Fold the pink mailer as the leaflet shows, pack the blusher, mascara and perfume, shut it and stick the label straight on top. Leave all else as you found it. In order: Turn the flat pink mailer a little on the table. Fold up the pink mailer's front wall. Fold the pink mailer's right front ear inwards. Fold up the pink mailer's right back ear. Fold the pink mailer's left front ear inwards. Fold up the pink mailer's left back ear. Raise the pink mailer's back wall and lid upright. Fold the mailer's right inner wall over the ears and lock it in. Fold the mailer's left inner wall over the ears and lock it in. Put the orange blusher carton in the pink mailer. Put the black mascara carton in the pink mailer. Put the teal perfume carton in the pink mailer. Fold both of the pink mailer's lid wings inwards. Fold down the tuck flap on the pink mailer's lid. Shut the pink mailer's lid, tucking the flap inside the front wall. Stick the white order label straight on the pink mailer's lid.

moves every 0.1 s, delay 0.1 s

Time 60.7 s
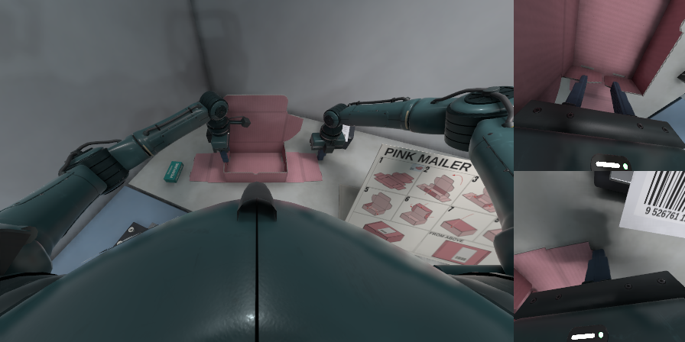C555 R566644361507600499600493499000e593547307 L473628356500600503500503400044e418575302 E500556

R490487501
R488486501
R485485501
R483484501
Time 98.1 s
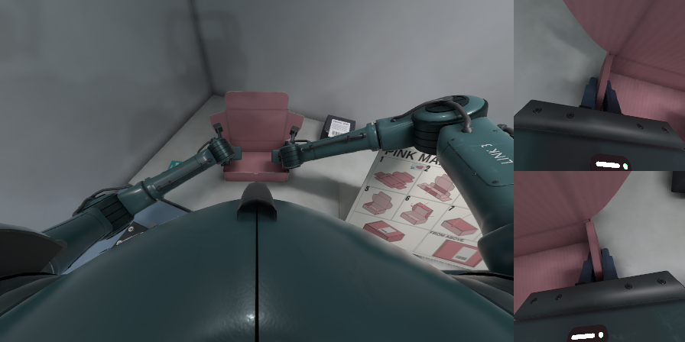C555 R529639362506578563600495495012e584553310 L474637365495579561600504502013e417594286 E500556

hold
L500511501500498502504
hold
hold
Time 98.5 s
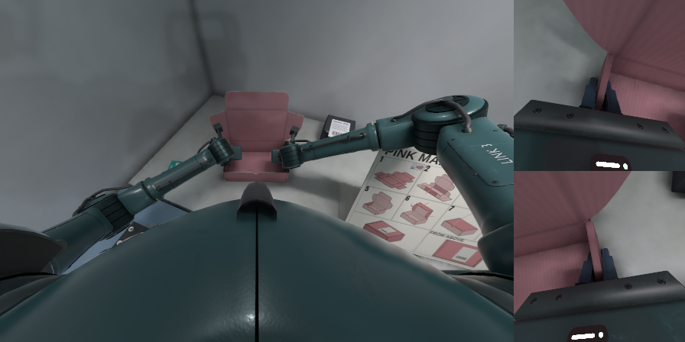C555 R529639362506578562600496495012e584553310 L474637365495579561600504502013e417594286 E500556

hold
L499513501
L497515501501498503500
L495518501
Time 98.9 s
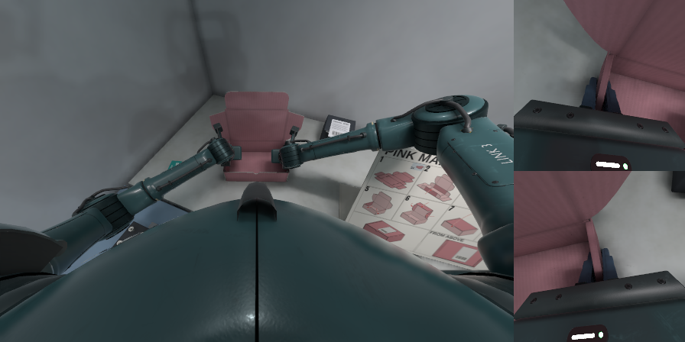C555 R529639362506578562600496495012e584553310 L474637366496579561600504502012e417594286 E500556

L493522502502497503500
L492524502
L491526502502497503500e500503495
L490527502
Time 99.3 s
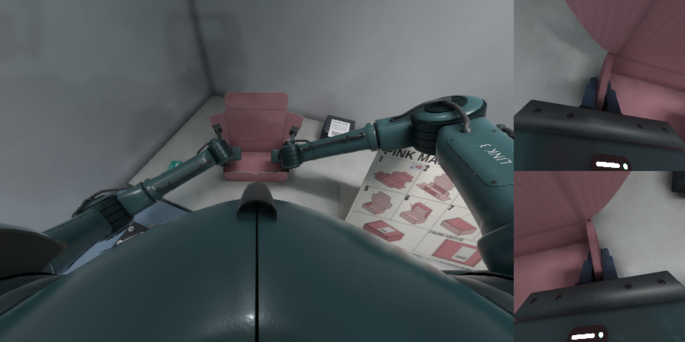C555 R528639362506578562600496495012e584553311 L473638366496578562600504502013e416594286 E500556

L490527502502498503500
hold
hold
hold
R504514502505501497512 L491522502502498503512
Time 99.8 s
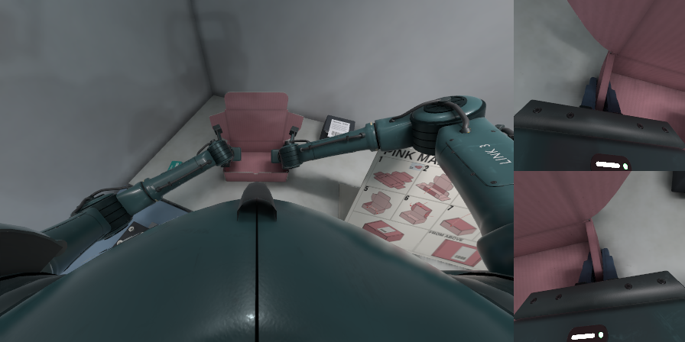C555 R528639362506578562600496495012e583553311 L473639366496578563600503502012e416594286 E500556

R504511501 L492518501
R502506500e497504500 L496509500502498503500
R500500499503500499500e498499501 L499499499502499502500
R498491495501500500500e503494500 L502488496500500500500
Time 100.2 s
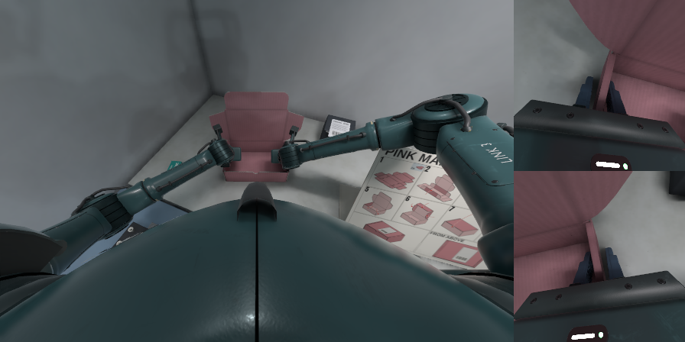C555 R529639361508577563600494495024e583552310 L473638364494579561600506503024e416594285 E500556

R498481490498499501500e507485500 L503476492497501499500
R499469484493498503500 L502466486493502498500
R500465477489497503540 L502463478489504497528
R502470468488495501540 L504469470488509500500
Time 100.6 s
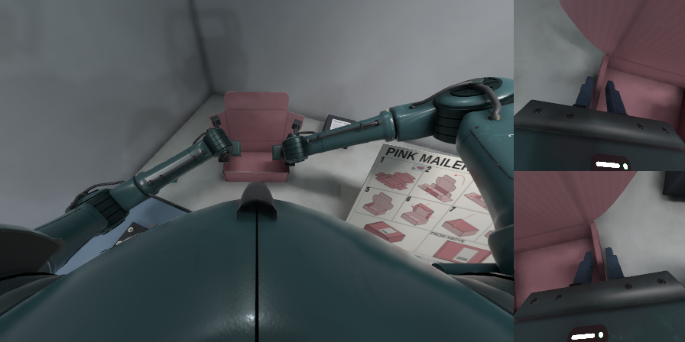C556 R528629355504582557600497498024e587545309 L474627359497584554600503501024e415592286 E500556

R504480459489491499540e519478492 L507478462488516505500
R506491452491484496540e519483491 L509489459489523510500
R508499447492478494540e517486490 L511496458490530512500e497493503
R509504445491473493536e517490489 L511499460490534513500e495491507
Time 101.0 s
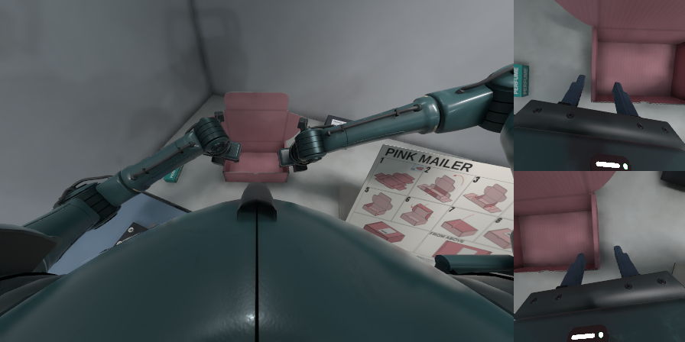C556 R530622337498590544598494517057e596537305 L477620343501591540596511474053e411588288 E500556

R510506445490469492500e521500486 L510500461490536513500
R512510446491467493500e525510482 L511501464490536512500
R514513446492467494500e528518478 L513503465489537511500
R514515446492467496500e531523473 L516507466489538509500
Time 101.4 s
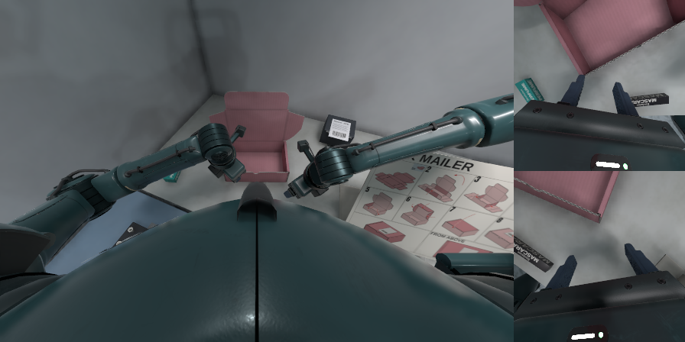C556 R534624314490595530580489559088e605535299 L481619327501596527566520428052e410584291 E500556

R514515447493466497500e531524469 L518510467490539508500
R513514453494469499500e525521469 L518512470490536506500
R511512458495472500500e522517470 L517510473491534504500
R509510465496477500500e517513475 L517511473491534503500
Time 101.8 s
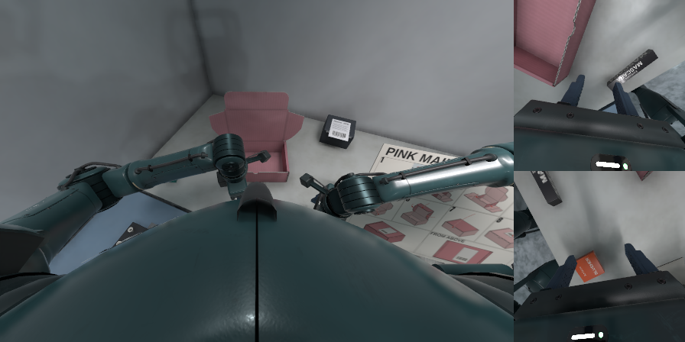C556 R540629293483597515544494589088e617544287 L488623314500599512516512402052e414582295 E500556

R508508472497482500500e512509480 L517511473491534502500
R505505484498489500500e507504489 L514509479493527501500
R502503494 L509506486495518500500
R500501499500499500500 L504504492497509500500
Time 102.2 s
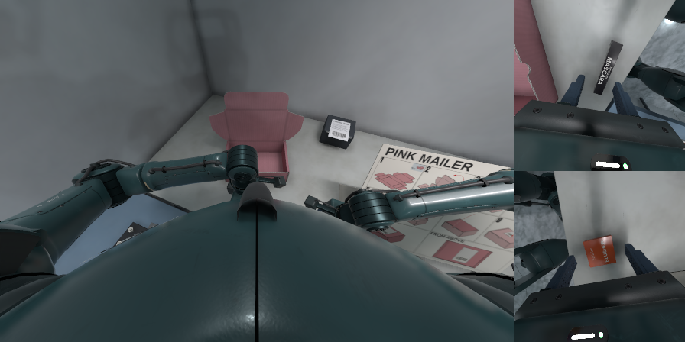C555 R543632283481598507523497597088e623548278 L494627304500600501473501404052e419582297 E500556

hold
L500501500500500500500
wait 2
L500500500
R500500500 L500499499
L500498499
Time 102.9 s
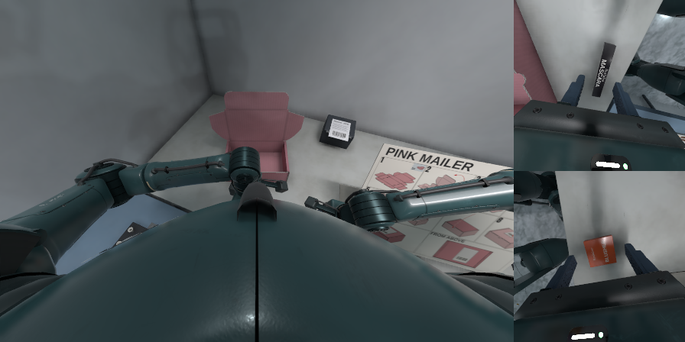C556 R543632283481598507523497597088e623548278 L495627302500600500468500405052e420582298 E500556

hold
hold
hold
R501505500499500500500 L501506499
R501511501498500501500 L501513498
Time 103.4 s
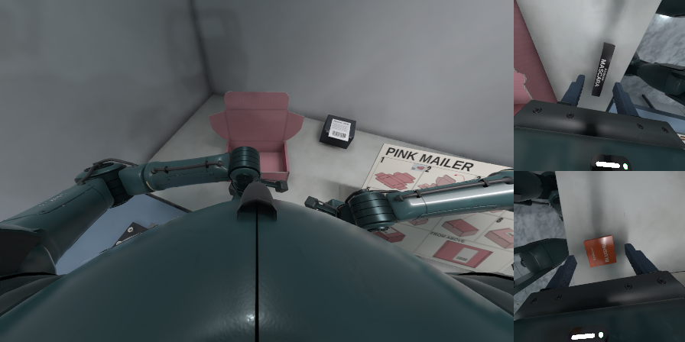C556 R543632283481598507523497597088e623548278 L495627302500600500468500405052e420582298 E500556

R501515501 L501520497500501500500
R501516501499499500500 L500523497
R501516500 L500523499
R500515500 L500520499
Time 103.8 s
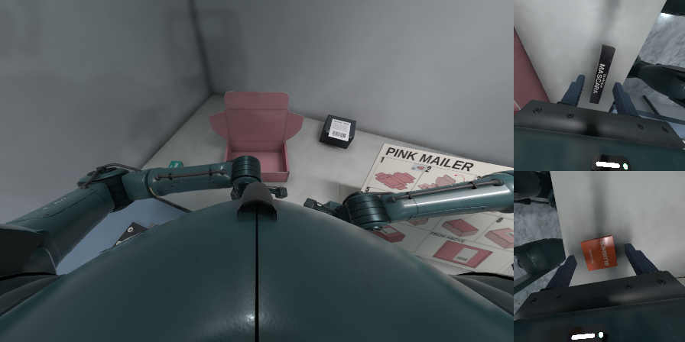C556 R543637283480598505522500597088e622550279 L496634301500600500467500406052e420585296 E500556

R500509499 L500515500
R500503500 L500509500
L500505500
hold
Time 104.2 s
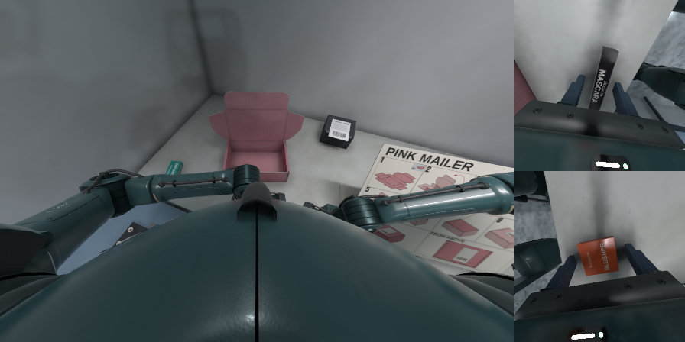C556 R543641283480598505522500598088e621553279 L496641301500600500467500406052e420587294 E500556

hold
R500500500500500500497 L500499500500500500497
hold
R500500500500500500497
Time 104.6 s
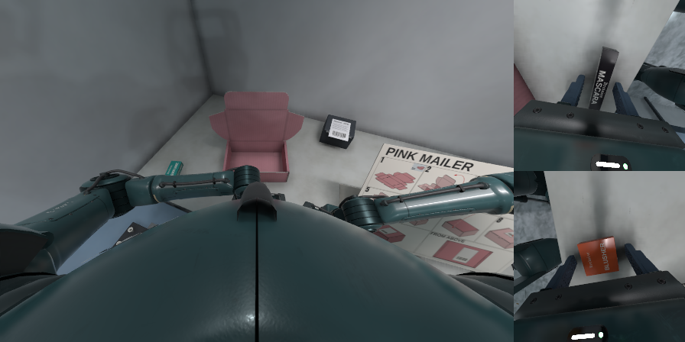C556 R543641283480598505522500598085e621553279 L496641301500600500467500406052e420587294 E500556

L500500500500500500497
R500500500500500500497
L500500500500500500497
R500501500500500500497
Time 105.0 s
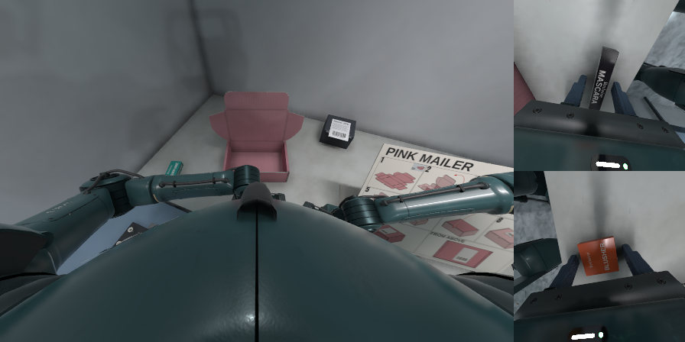C556 R543641283480598505522500598079e621553279 L496641301500600500467500406046e420587294 E500556

L500500500500500500497
R500500500500500500497
L500500500500500500497
R500500500500500500497
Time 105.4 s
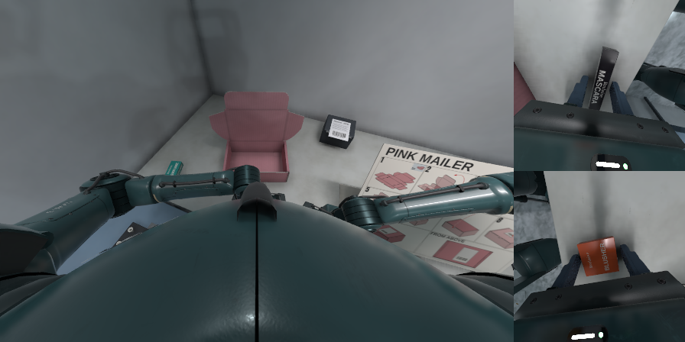C556 R543642283480598505522500598073e621553279 L496641301500600500467500406040e420587294 E500556

L500501500500500500497
R500500500500500500497
L500500500500500500497
R500500500500500500497
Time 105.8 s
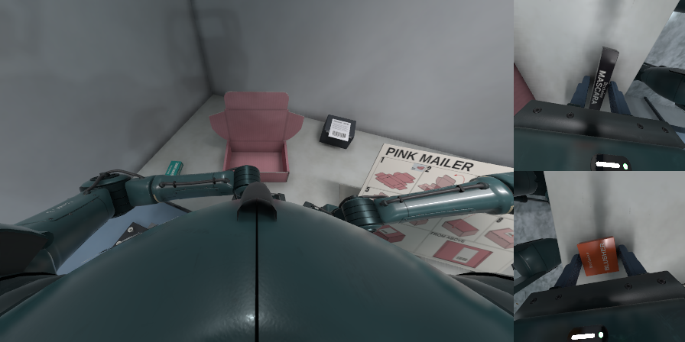C556 R543641283480598505522500598067e621553279 L496641301500600500467500406034e420587294 E500556

L500500500500500500497
R500500500500500500497 L500500500
L500500500500500500497
R500500500500500500497
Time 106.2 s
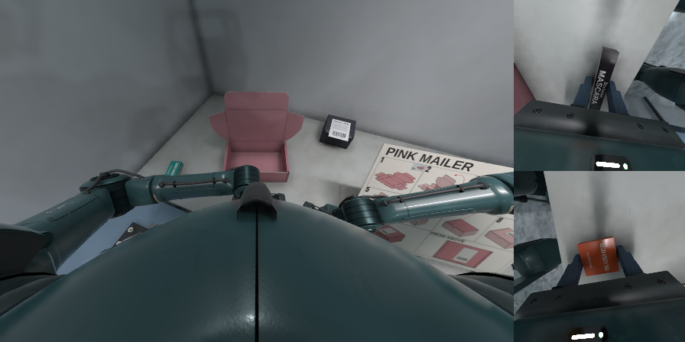C556 R543641283480598505522500598061e621553279 L496641301500600500467500406028e420587294 E500556

L500500500500500500497
R500500500500500500497
L500500500500500500497
hold
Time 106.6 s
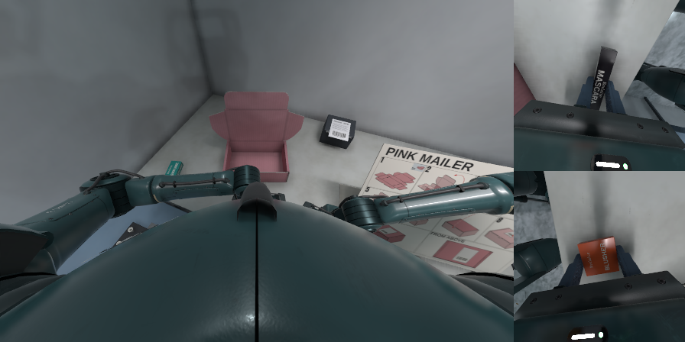C556 R543641283480598505522500598058e621553279 L496641301500600500467500406023e420587294 E500556

hold
R500499500500500500497 L500499500
R499495502 L500495500
R498490504 L500489500
R497485506 L500484500
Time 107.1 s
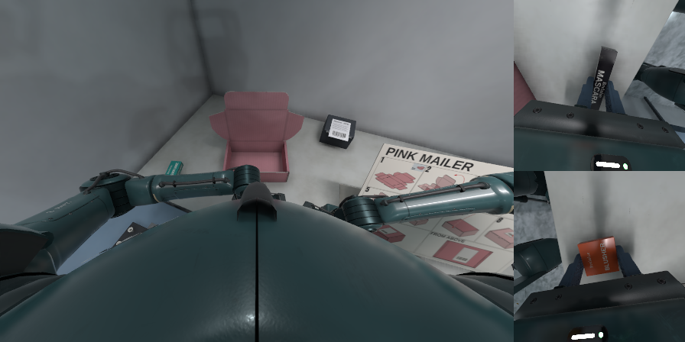C556 R543641284480598505522500598057e621552279 L496640301500600500467500406021e420587294 E500556

R496483507 L500481500
R496486506 L500482500
R498491504 L500486501
R499496502 L500492500
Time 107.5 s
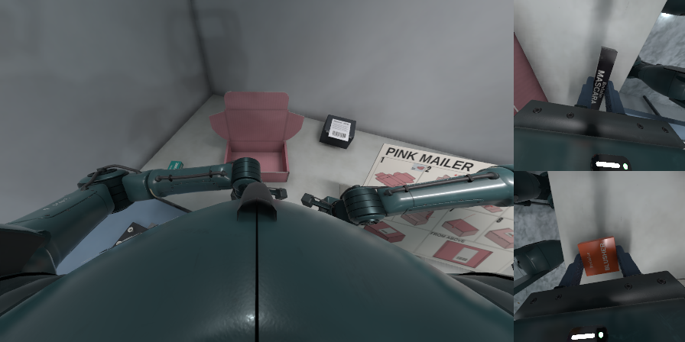C556 R542635286480598505522500598057e621549280 L496633301500600500467500406021e420585296 E500556

hold
L500500500
hold
R499499501500501500500 L500500500
R496495508499504500500 L498497500500499500500
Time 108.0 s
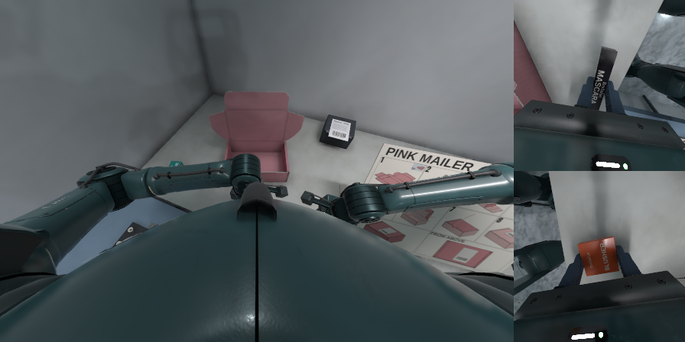C556 R541633287480598505522500598057e621549280 L496631301500600500467500406021e421584296 E500556

R492490517499507500500 L495494501500496500500
R486483529499513499500 L491489503500492500500
R481477539499519498500 L488486503500490500500
R479476541499521498500 L487485503500490500500
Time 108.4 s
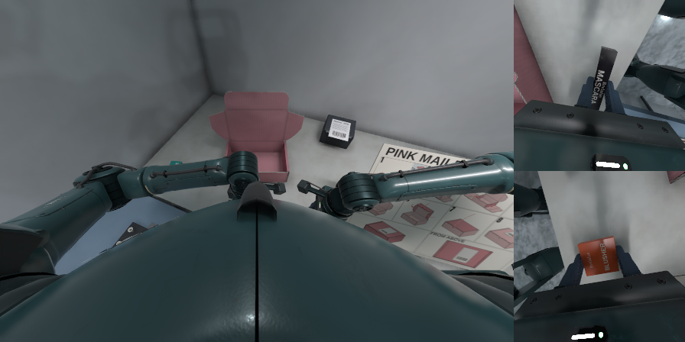C556 R538629294481598506533501595057e618547285 L493628301500600500473500404021e419583296 E500556

R480477540499522499500 L487485503500490500500e488488503
R478480539500524499500 L487484503501489500500e486482506
R475484541500525499500 L486483502500489501500e487485504
R469491543500527499500 L488486502500491500500e489489502
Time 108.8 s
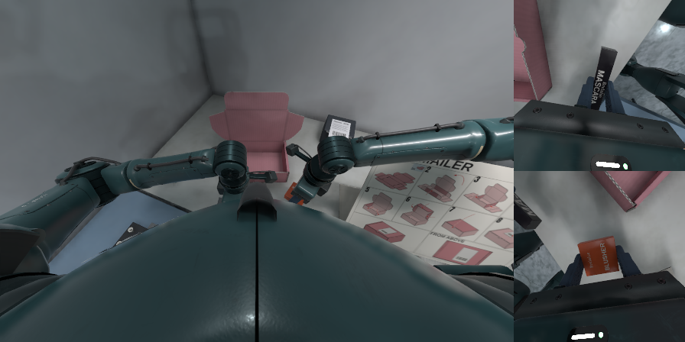C556 R529620311486599510562501579057e609545295 L488622303500600500488500401021e413579297 E500556

R465496544501528499500 L491490502500493500500e492490503
R462499544501529500500 L495495501e495490504
R462499544502529500500 L499498500e498492504
R465500542502526500500 L500499500
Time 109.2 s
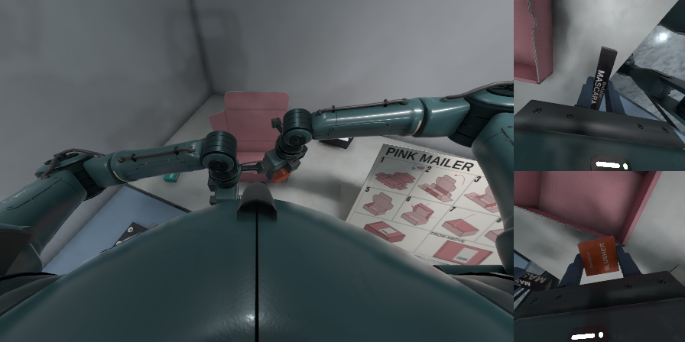C556 R515618329492599514588500547057e591546307 L484617303500600500499500400021e410574298 E500556

R467500539503523501500
R466500541503521501500
R465501542503518501500
R470509536502513501500
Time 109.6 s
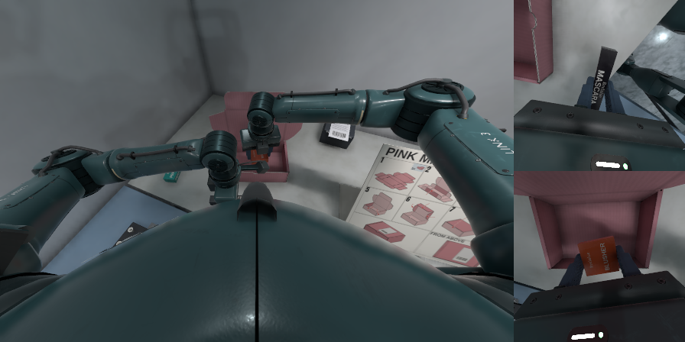C556 R500618347498598518599500513057e571549313 L484617303500600500499500400021e409573299 E500556

R478518527502508501500e463509500
R489529516
R497536507
R501535502501500500500
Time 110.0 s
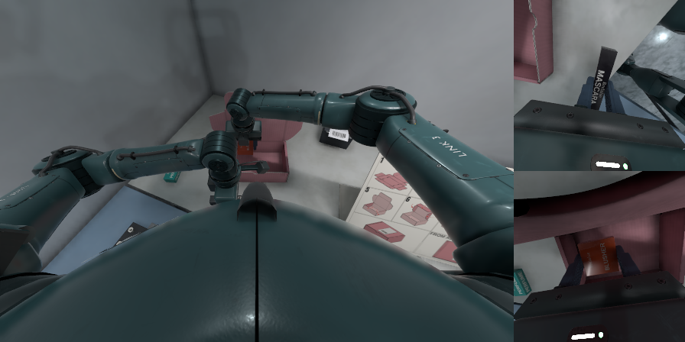C556 R490625358500598520600500498057e555553314 L484617304500600500498500400021e409573299 E500556

R501527501
R500521500 L500500500
R500517500
R501511500
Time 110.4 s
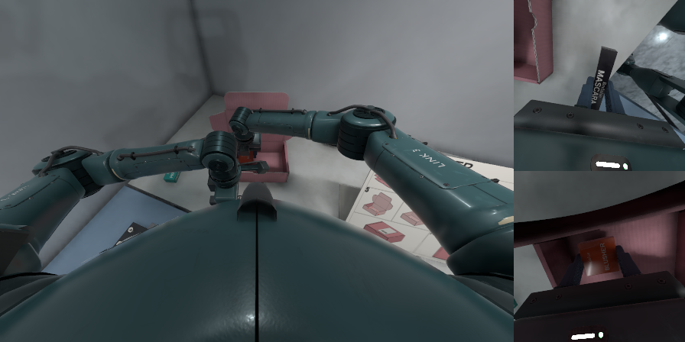C556 R490637359500598520600501498057e552560312 L484617303500600500498500400021e409573299 E500556

R501507500
hold
hold
hold
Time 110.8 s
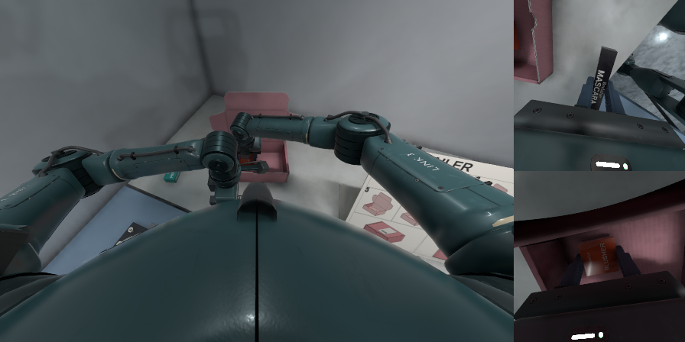C556 R490641359500598520600501498057e551562311 L484617304500600500498500400021e409573299 E500556

R500500500500500500513
hold
hold
hold
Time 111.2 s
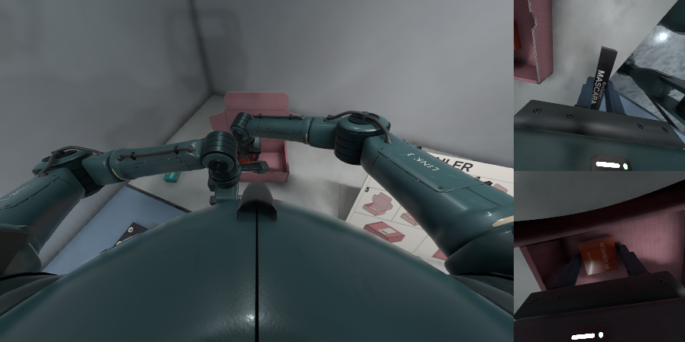C556 R490641359500598520600501498070e551562311 L484617304500600500498500400021e409573299 E500556

hold
R500499500
R500495500
R500488500
R500477500e506485506
R500464500e509479507
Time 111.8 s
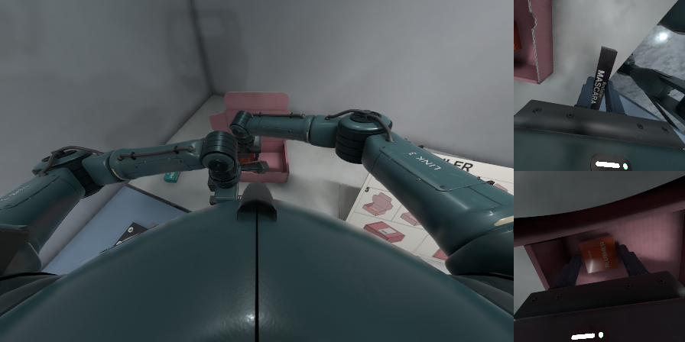C556 R490639359500598520600501499070e552561311 L484617303500600500498500400021e409573299 E500556

R504457498499498500497e514476507
R511457495499494500500e522476506
R523464492498488499497e534479503 L501500505
R535471488498481499500e547482499 L503500513500499500500
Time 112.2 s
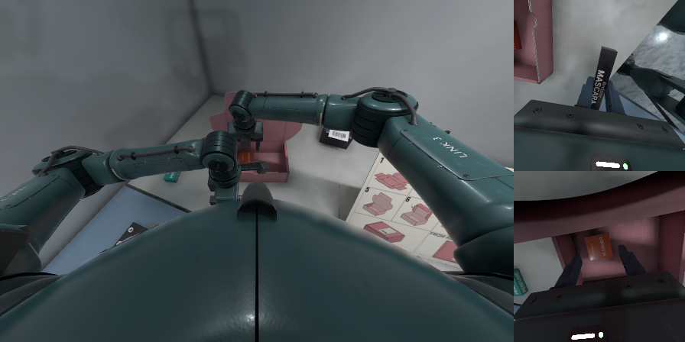C556 R492622358499598520600500502067e559551314 L484617304500600500498500400021e409573299 E500556

R544477486497476500497e555484494 L506499526
R549479484497474500500 L509499540
R548480486497475500497 L510499547
R544482491498477501500 L510499547
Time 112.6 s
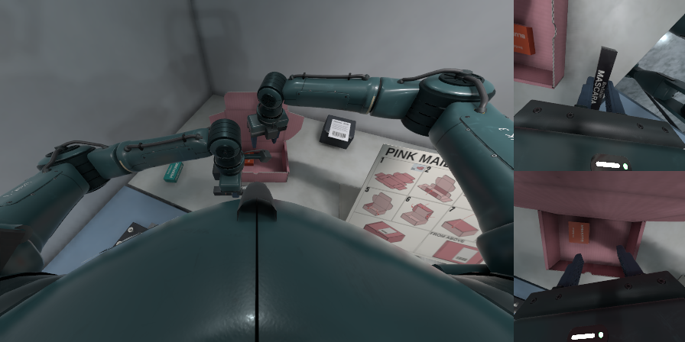C556 R510611352494598516594501534061e580544312 L486617314500600500499500400021e412572302 E500556

R543482496499477501497 L510499547
R546480501499476501500 L511500550
R550477504500474501497e536488478 L511505547
R552477505500473502500e534490476 L508513538
